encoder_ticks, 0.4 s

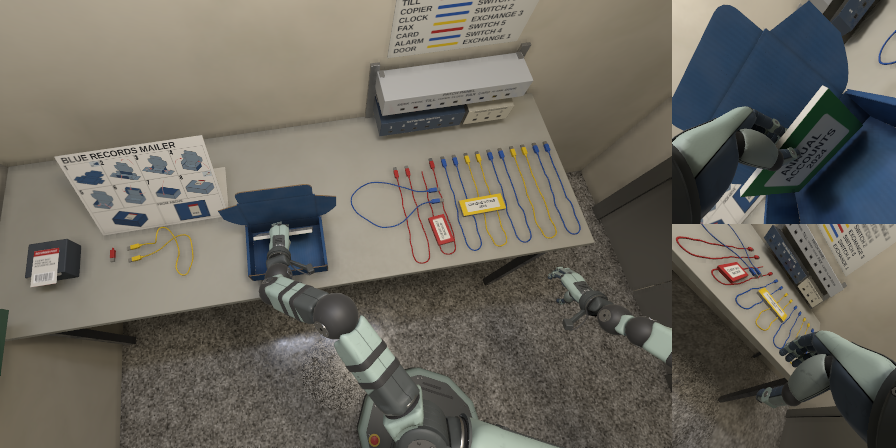R joints 138 16 20 116 6 13 -30, 526 -117 988, 7 3 -100, 90 42 7, 55, tips 13 6 105, 18 73 106, 3 74 105, -10 74 102. L joints 125 47 -50 75 -47 22 -21, 465 679 968, 37 18 -91, -85 -34 -41, 4, tips 12 -29 105, 18 -46 105, 2 -46 105, -11 -46 102. Torso joints 764. Base. Camera 138 414 2084, 34 10 -94, 29 -96 0
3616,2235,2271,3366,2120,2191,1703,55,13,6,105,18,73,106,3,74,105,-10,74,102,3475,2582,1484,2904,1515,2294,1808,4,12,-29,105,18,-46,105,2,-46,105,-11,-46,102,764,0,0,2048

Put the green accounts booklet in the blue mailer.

3616,2236,2271,3365,2120,2191,1703,55,13,5,105,18,73,106,3,74,104,-10,74,102,3440,2611,1521,2892,1504,2335,1782,0,16,-56,93,17,-31,98,4,-38,101,-10,-45,101,764,0,0,2048
